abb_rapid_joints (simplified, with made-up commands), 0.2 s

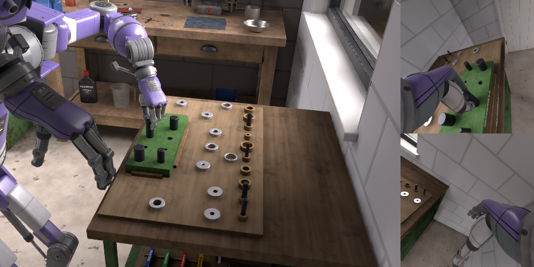R joints 29 116 21 112 104 -66 32, 457 -337 325, 0 0 -100, 100 0 0, 96, tips 15 -12 123, 21 106 124, 4 106 125, -13 107 122. L joints 103 86 -83 136 81 -50 7, 386 218 83, -3 0 -100, -71 70 2, 10, tips 15 -29 124, 15 -62 125, 7 -45 63, -10 -43 56. Torso joints 413. Base. Camera 742 -783 690, -17 84 -51, 97 22 4
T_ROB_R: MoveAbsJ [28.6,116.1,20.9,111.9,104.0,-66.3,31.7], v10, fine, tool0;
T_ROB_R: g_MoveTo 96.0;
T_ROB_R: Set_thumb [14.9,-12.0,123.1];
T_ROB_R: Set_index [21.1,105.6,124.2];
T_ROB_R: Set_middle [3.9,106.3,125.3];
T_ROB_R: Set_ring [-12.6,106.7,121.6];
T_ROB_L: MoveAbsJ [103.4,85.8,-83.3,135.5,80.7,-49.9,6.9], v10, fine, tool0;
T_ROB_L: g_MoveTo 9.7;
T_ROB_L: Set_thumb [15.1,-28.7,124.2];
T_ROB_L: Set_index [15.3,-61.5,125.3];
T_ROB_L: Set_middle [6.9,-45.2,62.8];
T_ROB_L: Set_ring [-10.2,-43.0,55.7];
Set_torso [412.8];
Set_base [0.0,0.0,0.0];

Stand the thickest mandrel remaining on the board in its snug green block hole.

T_ROB_L: MoveAbsJ [102.9,85.7,-83.5,135.5,80.0,-49.4,7.0], v20, fine, tool0;
T_ROB_L: g_MoveTo 0.0;
T_ROB_L: Set_thumb [17.1,-46.6,118.7];
T_ROB_L: Set_index [17.8,-44.5,119.3];
T_ROB_L: Set_middle [6.8,-45.4,62.9];
T_ROB_L: Set_ring [-10.2,-42.2,56.5];
